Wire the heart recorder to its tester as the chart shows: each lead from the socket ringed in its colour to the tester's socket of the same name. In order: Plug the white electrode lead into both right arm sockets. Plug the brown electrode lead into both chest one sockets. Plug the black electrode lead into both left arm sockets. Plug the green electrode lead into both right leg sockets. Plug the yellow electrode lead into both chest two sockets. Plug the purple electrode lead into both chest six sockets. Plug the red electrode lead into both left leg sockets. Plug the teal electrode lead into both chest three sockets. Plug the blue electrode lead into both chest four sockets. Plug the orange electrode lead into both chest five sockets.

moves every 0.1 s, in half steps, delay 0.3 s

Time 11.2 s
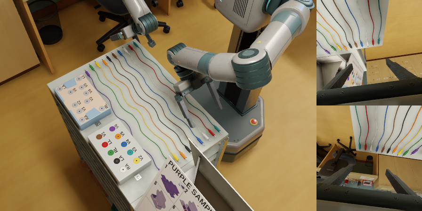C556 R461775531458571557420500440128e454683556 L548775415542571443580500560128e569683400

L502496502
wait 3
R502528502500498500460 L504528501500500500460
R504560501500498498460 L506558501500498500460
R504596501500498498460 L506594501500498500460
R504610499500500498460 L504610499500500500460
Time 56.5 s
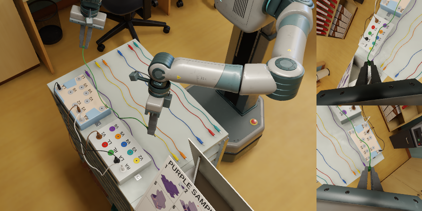C556 R424751485472596493404472509011e450682575 L494751385485596475517528595011e589682391

R496492405457524500500 L414492445510474541500e484528501
R508508403457524500500 L415506457510476543500
R523522406458526502500 L418522477510476543500
R545544414458524502500 L428544505510476541500
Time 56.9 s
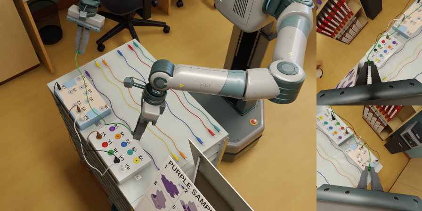C556 R422746471469592474407478530011e450683574 L482746377467592478497522597011e590685390

R567562422460524501500 L438562536509476539500
R582580436464520501500e498574466 L451578562507478535500
R588588447467518500500e501578461 L462590578506482531500
R581598454471514499500e502586459 L466600580507486527500
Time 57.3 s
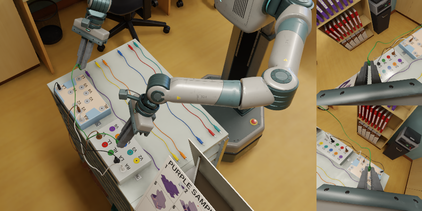C556 R426752455463583458414487548011e450689570 L468751374449583477478513597011e588692390

R567604457476512500500 L466606569506488523500
R534612463484508499500 L465612541505492515500e468582516
R505612471 L468610512e465576521
R491590483496502501500 L479588498501498504500e473556517
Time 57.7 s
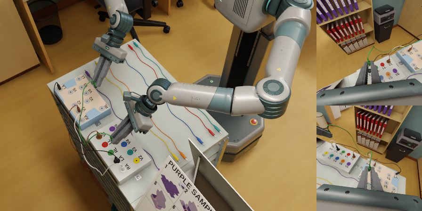C556 R440767445458574447419497559011e450702564 L461767386438574474465504594011e587703389

R495562493 L491562498
R500534500 L500534500
R501518504 L502518502
R501510504 L502510502
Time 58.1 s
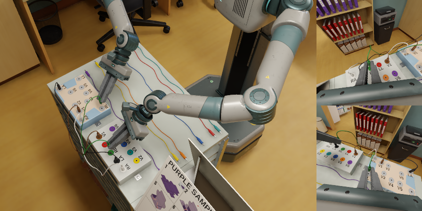C556 R442785440457571445421500561011e451716558 L455785388435571474463500593011e582716392

R500506502 L500506502
hold
hold
hold
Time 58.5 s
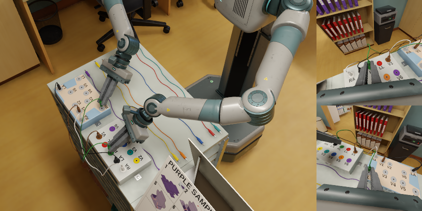C556 R442789440456571444421500562011e452720558 L455789388435571473462500593011e581719392

hold
hold
hold
R501496504
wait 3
R500502502 L503502504
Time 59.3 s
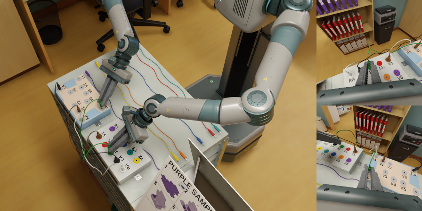C556 R441789440456571444421500561011e452721558 L455789388435571473462500593011e581720392

R499506504 L503508506
R499510504 L503512506
R501512504 L503512506
R500512502 L503512504
R502514502 L502514502
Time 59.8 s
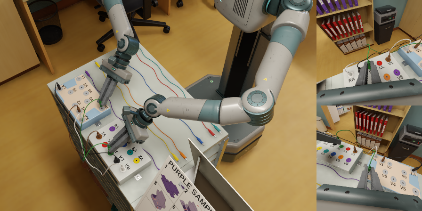C556 R441790440456571444421500561011e452721558 L455790388435571473462500593011e581720393

hold
L502506502
hold
hold
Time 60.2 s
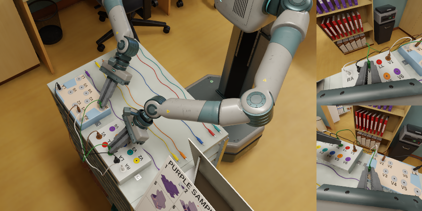C556 R441792440456571444421500561011e452723559 L455792388435571473462500593011e581722393

R500516502 L502516502
R500526502 L502526502
R500536502 L502536502
R500536502 L502536502
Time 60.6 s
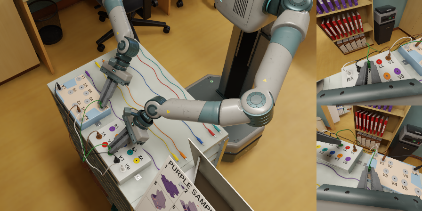C556 R441792440456570444421500561011e452723559 L455792388434570473462500593011e581722393

R500536502 L502536502
hold
L502526502
R501524504 L502524502
